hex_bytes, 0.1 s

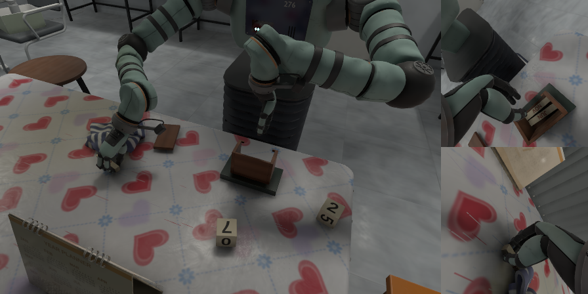R -268 516 501, -20 97 14, -56 0 -83, 9, tips 13 28 105, 18 50 105, 3 49 106. L 113 398 521, -15 91 -39, -34 -42 -84, 20, tips 13 -23 105, 18 -56 106, 3 -55 105. Base. Camera 530, 2 66 75, 100 -3 0

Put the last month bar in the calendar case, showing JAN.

8178027FC800800800FFF8008008008008008008008008007F08207EF8077BC7E1AB17FF8328008007D48008007CC800800800800
